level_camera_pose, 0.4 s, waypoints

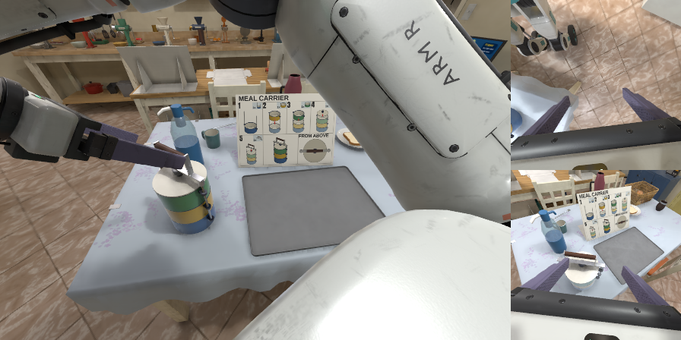R -194 201 281, 36 71 60, 85 1 -53, 128. L -519 298 -62, 0 100 0, -80 0 -60, 128. Base. Head -37 42. Camera 1306, 0 67 74, 100 0 0
R452550320536571560585501447128 L370574235500600500420500440128 B500500500 E500500

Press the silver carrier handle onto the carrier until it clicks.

R453548318537571559585500447128
